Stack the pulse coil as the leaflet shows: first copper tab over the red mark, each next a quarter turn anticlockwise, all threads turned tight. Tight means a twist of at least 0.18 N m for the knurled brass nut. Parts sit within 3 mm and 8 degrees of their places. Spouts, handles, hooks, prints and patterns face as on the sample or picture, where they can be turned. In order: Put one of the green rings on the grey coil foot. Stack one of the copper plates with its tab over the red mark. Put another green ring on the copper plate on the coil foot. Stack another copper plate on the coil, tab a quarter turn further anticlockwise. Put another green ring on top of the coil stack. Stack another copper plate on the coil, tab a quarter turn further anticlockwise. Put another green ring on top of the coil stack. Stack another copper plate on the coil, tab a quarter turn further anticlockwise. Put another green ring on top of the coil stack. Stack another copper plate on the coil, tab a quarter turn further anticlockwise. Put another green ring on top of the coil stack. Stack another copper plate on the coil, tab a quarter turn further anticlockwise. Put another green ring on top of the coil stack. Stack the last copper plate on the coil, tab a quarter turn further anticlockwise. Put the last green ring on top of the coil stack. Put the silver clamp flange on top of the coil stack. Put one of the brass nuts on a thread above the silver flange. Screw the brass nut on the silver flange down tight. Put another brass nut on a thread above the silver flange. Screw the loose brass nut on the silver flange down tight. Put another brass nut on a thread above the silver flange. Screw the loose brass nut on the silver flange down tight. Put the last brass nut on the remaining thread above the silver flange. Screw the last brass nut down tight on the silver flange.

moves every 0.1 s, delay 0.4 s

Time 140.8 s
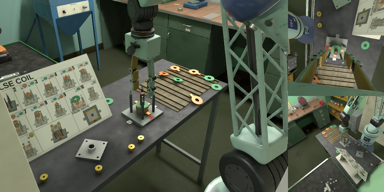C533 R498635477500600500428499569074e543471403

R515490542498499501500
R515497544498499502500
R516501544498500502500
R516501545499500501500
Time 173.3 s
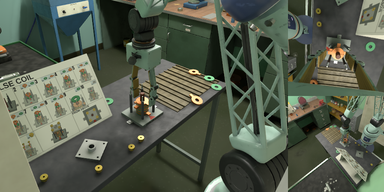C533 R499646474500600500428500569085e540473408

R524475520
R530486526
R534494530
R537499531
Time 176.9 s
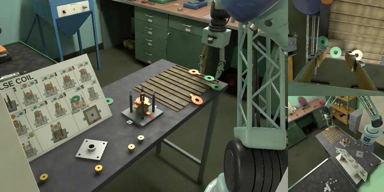C533 R592658554500600500427500569085e583500462

hold
hold
R500502500
R500505499
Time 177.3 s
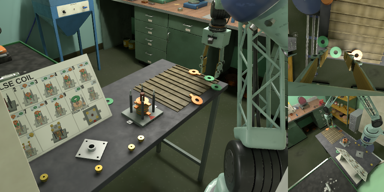C533 R592658554500600500427500569074e583500462

R500510499
R501512500
R501511501
R500507500
hold
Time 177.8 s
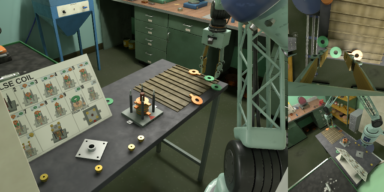C533 R592659554500600500427500569074e583501462

R500501500
hold
hold
R500499500500501500472
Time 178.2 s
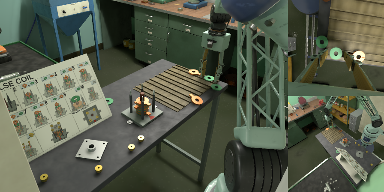C533 R593663554500600500427500569074e583503464

hold
R500500500500500500500
hold
hold
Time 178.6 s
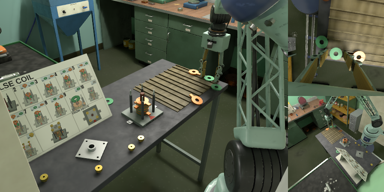C533 R593663554500600500427500569074e583503464

hold
hold
hold
hold
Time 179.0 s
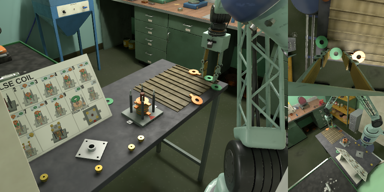C533 R593663554500600500428500569056e583502464

R499499500
R498498498
R492495494
R486492488
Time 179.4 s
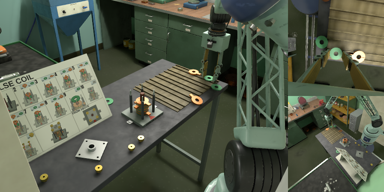C533 R593663554500600500428500569056e583503464

R477488481
R470485476
R465482471
R462480469
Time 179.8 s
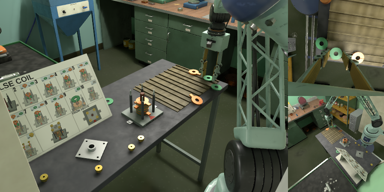C533 R590662552500600500428500569056e582501463

R461478468
R462477468
R462477468
R461476468
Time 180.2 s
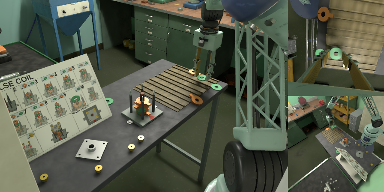C533 R577655541501600501428500569056e575493453

R461476469
R461477469
R461479468
R461481468
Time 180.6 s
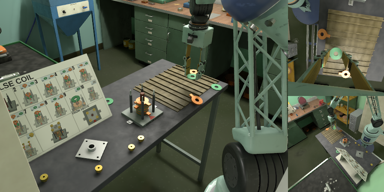C533 R561645528501600502428500569056e567484439

R461484468
R461487468
R461490468
R461492469
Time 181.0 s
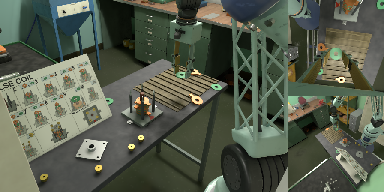C533 R544636514502600502428500569056e560477425

R461496468
R461498468
R461499468
R462501469
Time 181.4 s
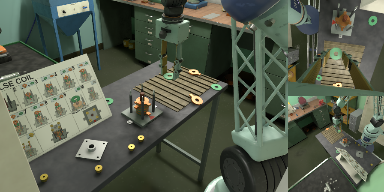C533 R527631500502600502428500569056e555473413

R464504471
R468507474
R476510481
R484511488
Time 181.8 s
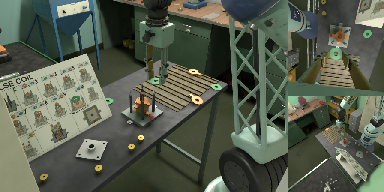C533 R511630487502600502428500569056e550470404

R491510494
R497507497
R500504500
hold
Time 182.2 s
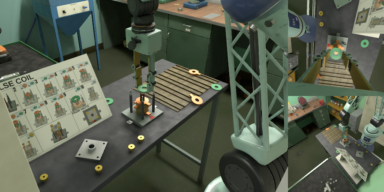C533 R499633477502600501428500569056e545470401

hold
hold
R499502500
R499503500
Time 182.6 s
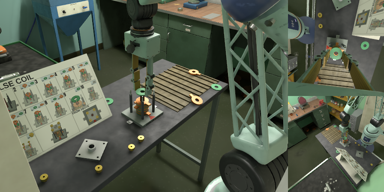C533 R498636476500600500428500569056e543471402

R499505500
R500507500
R500512500
R500516500
R500519500
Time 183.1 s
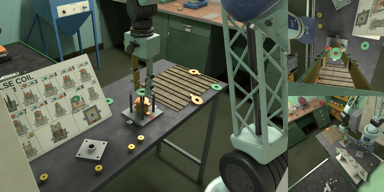C533 R497636476500600500428500569056e543471403

R500518500
R500512500
R500505500
hold
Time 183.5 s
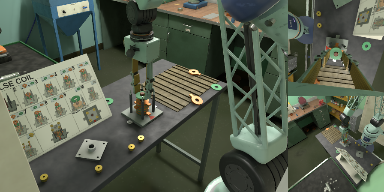C533 R497641476500600500428500569056e541472406

R500502500
hold
hold
R500502500500500500512
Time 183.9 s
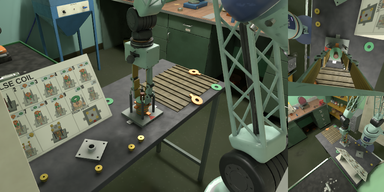C533 R497646476500600500428500569056e539474409

hold
hold
hold
hold
hold
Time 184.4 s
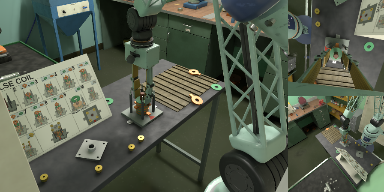C533 R497646476500600500428500569056e539474409

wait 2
R500495500500500500506
R500489500
R500480500
R500473501
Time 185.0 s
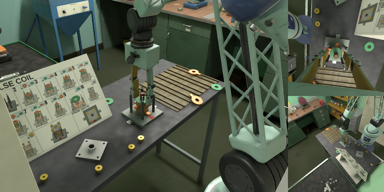C533 R497647476500600500428500569068e539474409

R504471504500502500500
R507474509500505500500
R513482516499508500500
R518491523499510500500
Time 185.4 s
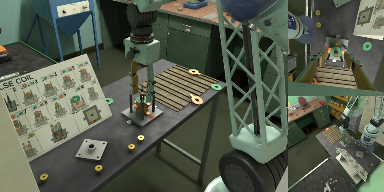C533 R497641476500600500428500569074e541473406

R523497530500513500500
R526500532500516499500
R527501534500517499500
R528502535501516499500
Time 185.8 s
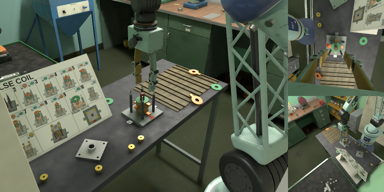C533 R501631481499600500434500575074e546470402

R528500535501516499500
R528500535501517498500
R528501536501517498500
R528501535502516498500
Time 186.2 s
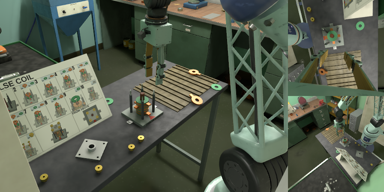C533 R512631495499600499453501588074e549472409

R528501535502516499500
R527501535501516499500
R528501535501517499500
R527501535501517498500
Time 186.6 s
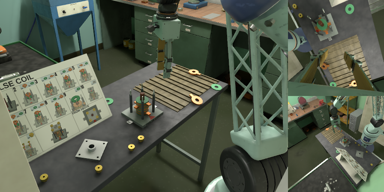C533 R524630509499600498475501597074e552475419

R528500534502516498500
R527501535502516499500
R528501534501516499500
R527502535501516499500
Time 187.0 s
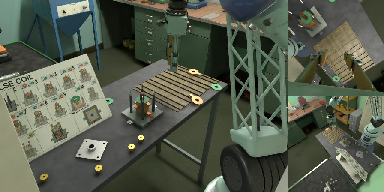C533 R536631524499600498500502600074e556479428

R527504535501516499500
R528507535502517499500
R528516535502517498500
R527524534501516498500
